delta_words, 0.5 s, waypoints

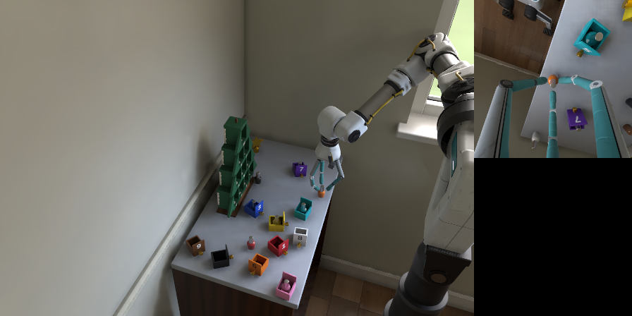R 301 1082 1127, 0 100 0, -86 1 51, 29, tips 0 -21 199, 17 10 199, -19 10 199. Base. Camera 1912, -1 64 77, 100 1 0

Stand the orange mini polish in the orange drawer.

R down 2 near 1 tipaway 0 close 14t500508500i494496500m506497500 B500500500
